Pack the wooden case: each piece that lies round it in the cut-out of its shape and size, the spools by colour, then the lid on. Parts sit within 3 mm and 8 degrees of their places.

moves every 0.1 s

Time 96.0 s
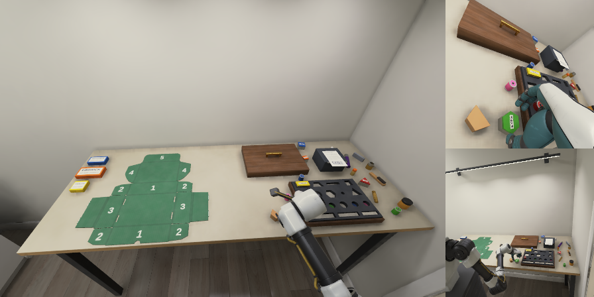C539 R570661351500600499547500588051t515514624i524580626m507580625r490540566l478539559e574630252

R499511500
R499515500
R499513500
R499508499501500500500
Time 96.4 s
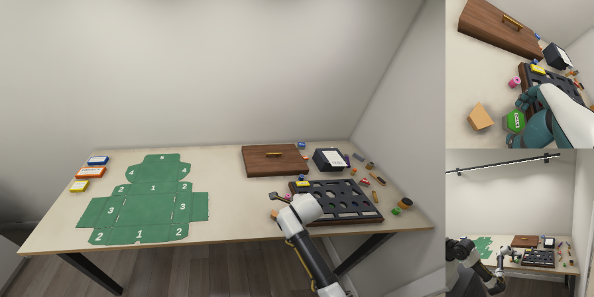C539 R570667351500600499547500588051t515514624i524580626m507580625r490540566l478539559e572630251

hold
hold
R499499500t500505500i500494500m500495500
hold
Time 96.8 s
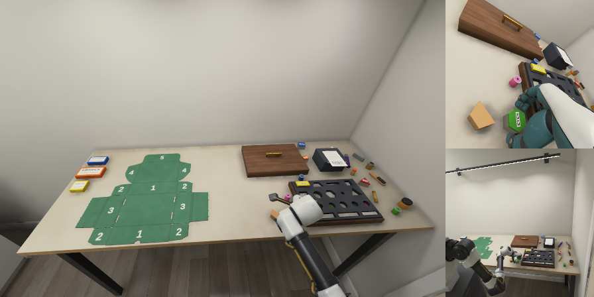C539 R570667351500600500547500588049t515515624i524579626m507579625r490540566l478539559e572631250

Rt500505500i500494500m500495500
Rt500504500i500493500m500495500
Rt500504500i500494500m500495500
Rt500504500i499493500m500495500
